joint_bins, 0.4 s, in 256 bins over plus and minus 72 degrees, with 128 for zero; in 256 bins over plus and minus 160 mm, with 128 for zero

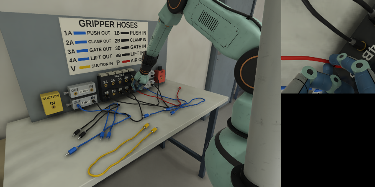R joints 9 44 91 28 13 -35, 641 -87 60, 45 2 -89, 89 1 45, 17, tips 0 28 102, 10 5 147, -9 5 147. Torso joints 281. Base. Camera -104 485 413, 72 -58 -37, -63 -78 -1

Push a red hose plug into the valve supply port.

128 128 128 128 128 128 20 128 128 126 118 125 123 136 126 124 128 128 128 128
